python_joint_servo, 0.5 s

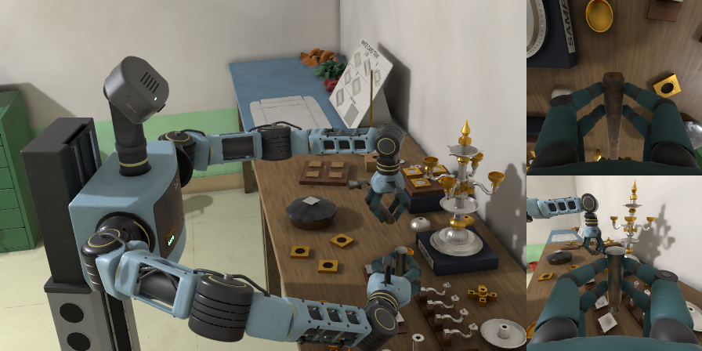R joints 97 35 -125 73 -140 -48 -37, 615 -40 184, 26 96 -4, 97 -26 3, 14, tips 19 -14 131, 19 17 130, -19 16 130, -19 -15 130. L joints 79 37 -68 54 72 -98 30, 604 344 86, -1 4 -100, -96 -28 0, 19, tips 18 16 129, 19 -18 130, -19 -18 131, -19 17 130. Torso joints 587. Base. Camera 528 -1170 967, -15 88 -45, 99 13 -6
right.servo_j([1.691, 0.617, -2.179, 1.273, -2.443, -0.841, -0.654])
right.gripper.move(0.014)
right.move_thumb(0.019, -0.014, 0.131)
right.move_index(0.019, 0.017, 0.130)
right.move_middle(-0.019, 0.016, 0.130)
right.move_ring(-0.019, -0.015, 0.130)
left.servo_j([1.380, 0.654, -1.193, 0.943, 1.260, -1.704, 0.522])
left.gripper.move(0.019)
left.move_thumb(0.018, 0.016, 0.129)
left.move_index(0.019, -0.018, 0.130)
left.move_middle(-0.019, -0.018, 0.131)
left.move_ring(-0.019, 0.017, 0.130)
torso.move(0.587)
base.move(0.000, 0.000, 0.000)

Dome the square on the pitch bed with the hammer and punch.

right.servo_j([1.698, 0.622, -2.177, 1.290, -2.442, -0.830, -0.659])
right.gripper.move(0.000)
right.move_thumb(0.019, 0.015, 0.114)
right.move_index(0.020, -0.025, 0.100)
right.move_middle(-0.018, -0.027, 0.097)
right.move_ring(-0.018, 0.027, 0.097)
left.servo_j([1.383, 0.659, -1.198, 0.955, 1.253, -1.712, 0.529])
left.gripper.move(0.004)
left.move_thumb(0.018, -0.015, 0.111)
left.move_index(0.019, 0.028, 0.094)
left.move_middle(-0.019, 0.029, 0.092)
left.move_ring(-0.019, -0.029, 0.093)
base.move(-0.010, 0.019, 0.015)
